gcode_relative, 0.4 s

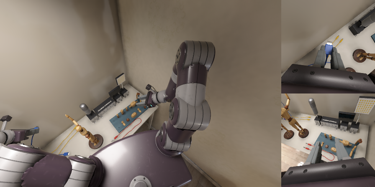R 349 -139 318, 44 64 -63, 82 -57 0, 41. L 389 512 282, 44 -13 -89, -34 -94 -3, 20. Base. Camera 10 -23 919, 54 -20 -82, -34 -94 0

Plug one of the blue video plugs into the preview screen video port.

T2 G91 G1 X4.1 Y7.7 Z100.4 A-2.6 B-8.7 C16.2 S0.0
